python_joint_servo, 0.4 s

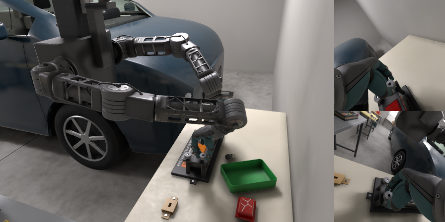R joints 86 14 -97 36 120 -108 -134, 596 -171 971, 1 0 -100, -93 38 -1, 19, tips 14 27 124, 24 60 126, 6 61 125, -10 42 56. L joints 94 13 -108 72 77 -105 142, 599 131 975, 0 0 -100, -7 -100 0, 18, tips 15 -29 124, 24 -62 126, 7 -63 125, -10 -43 56. Torso joints 368. Base. Camera 769 -866 1517, -36 82 -45, 93 37 -6
right.servo_j([1.495, 0.242, -1.690, 0.620, 2.091, -1.886, -2.339])
right.gripper.move(0.019)
right.move_thumb(0.014, 0.027, 0.124)
right.move_index(0.024, 0.060, 0.126)
right.move_middle(0.006, 0.061, 0.125)
right.move_ring(-0.010, 0.042, 0.056)
left.servo_j([1.648, 0.232, -1.893, 1.252, 1.352, -1.826, 2.483])
left.gripper.move(0.018)
left.move_thumb(0.015, -0.029, 0.124)
left.move_index(0.024, -0.062, 0.126)
left.move_middle(0.007, -0.063, 0.125)
left.move_ring(-0.010, -0.043, 0.056)
torso.move(0.368)
base.move(0.000, 0.000, 0.000)

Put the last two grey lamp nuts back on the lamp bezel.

right.servo_j([1.492, 0.227, -1.691, 0.588, 2.086, -1.894, -2.354])
right.gripper.move(0.004)
right.move_thumb(0.017, 0.041, 0.121)
right.move_index(0.022, 0.052, 0.123)
right.move_middle(0.006, 0.055, 0.123)
right.move_ring(-0.010, 0.043, 0.056)
left.servo_j([1.645, 0.226, -1.893, 1.238, 1.351, -1.823, 2.476])
left.gripper.move(0.004)
left.move_thumb(0.016, -0.044, 0.120)
left.move_index(0.022, -0.052, 0.123)
left.move_middle(0.006, -0.058, 0.122)
